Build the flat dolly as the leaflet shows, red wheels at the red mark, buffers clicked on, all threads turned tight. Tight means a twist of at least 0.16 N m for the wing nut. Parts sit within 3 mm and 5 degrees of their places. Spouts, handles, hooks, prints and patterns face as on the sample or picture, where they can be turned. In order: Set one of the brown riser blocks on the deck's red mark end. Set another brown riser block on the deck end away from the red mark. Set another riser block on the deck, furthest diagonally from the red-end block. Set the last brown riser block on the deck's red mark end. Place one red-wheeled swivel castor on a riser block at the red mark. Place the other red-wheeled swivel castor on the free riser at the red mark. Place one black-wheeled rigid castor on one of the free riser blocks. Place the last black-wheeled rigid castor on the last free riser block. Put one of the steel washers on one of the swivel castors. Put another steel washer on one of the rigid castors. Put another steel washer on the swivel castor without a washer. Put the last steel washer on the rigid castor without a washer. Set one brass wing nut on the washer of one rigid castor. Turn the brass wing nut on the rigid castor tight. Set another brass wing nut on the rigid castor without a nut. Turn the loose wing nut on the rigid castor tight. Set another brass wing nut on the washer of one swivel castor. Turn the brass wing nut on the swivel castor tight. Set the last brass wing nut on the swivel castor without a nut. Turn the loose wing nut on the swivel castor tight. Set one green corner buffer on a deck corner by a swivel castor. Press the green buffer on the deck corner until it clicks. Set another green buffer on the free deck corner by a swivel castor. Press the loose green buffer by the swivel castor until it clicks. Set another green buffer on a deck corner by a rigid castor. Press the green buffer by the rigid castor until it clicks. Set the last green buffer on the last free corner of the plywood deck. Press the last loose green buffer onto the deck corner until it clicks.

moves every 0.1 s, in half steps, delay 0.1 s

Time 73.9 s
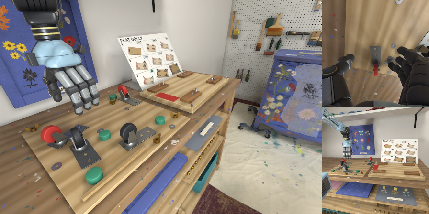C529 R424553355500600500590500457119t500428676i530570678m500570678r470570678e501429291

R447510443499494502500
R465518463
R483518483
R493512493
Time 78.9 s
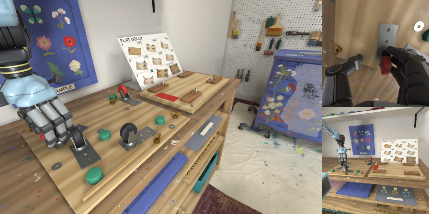C529 R412571340500600500593500463076t500454676i530537678m500554678r470547678e493441286

Rt500505500i500495500
Rt500505500i500495500
Rt500505500i500495500
Rt500505500i500495500
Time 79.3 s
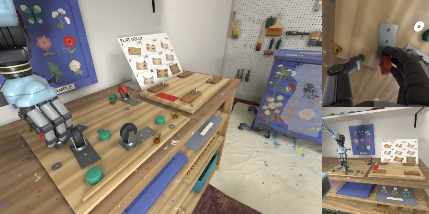C529 R412571340500600500593500463071t500460676i530531678m500554678r470547678e493441286

Rt500505500i500495500
Rt500505500i500495500
Rt500505500i500495500
Rt500505500i500495500
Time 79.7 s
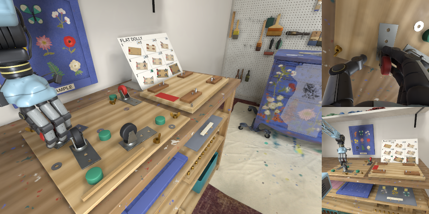C529 R412571340500600500593500463066t500465676i530526678m500554678r470547678e493441286

Rt500505500i500495500
Rt500505500i500495500
Rt500505500i500495500
Rt500505500i500495500
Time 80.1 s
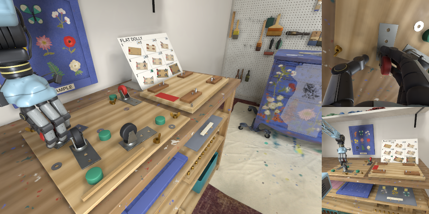C529 R412571340500600500593500463061t500470676i530520678m500554678r470547678e493441286

Rt500505500i500495500
Rt500505500i500495500
Rt500505500i500495500
Rt500505500i500495500
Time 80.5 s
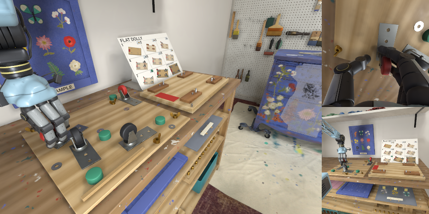C529 R412571340500600500593500463055t500476676i530515678m500554678r470547678e493441286

Rt500505500i500495500
Rt500505500i500495500
Rt500505500i500495500
Rt500505500
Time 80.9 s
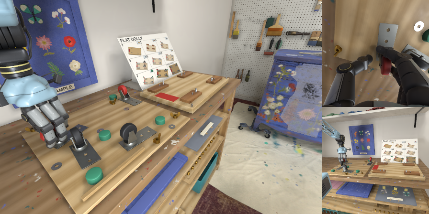C529 R412571340500600500593500463050t500481676i530509678m500554678r470547678e493441286

Rt500505500
Rt500505500
Rt500505500
Rt500505500
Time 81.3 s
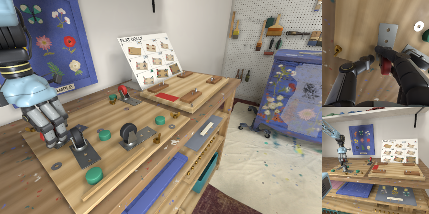C529 R412571340500600500593500463045t500486676i530506678m500554678r470547678e493441286

Rt500502499i500499499m500498500r500498500
Rt500507496i500496498m500494500r500494499
Rt500502500i500501500m500497500r500497500
Ri500501501m500495500r500499500
